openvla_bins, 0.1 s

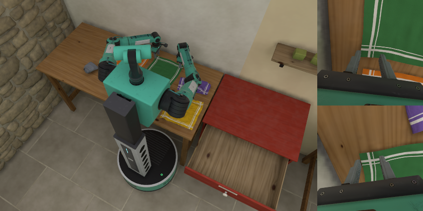R 200 -356 2023, 4 53 85, -46 76 -45, 43. L -15 -455 2091, 4 52 85, -47 77 -44, 42. Base. Camera 2385, -4 -52 -85

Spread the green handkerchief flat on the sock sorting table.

128 129 130 128 128 128 93 128 129 130 128 128 128 98 128 128 128
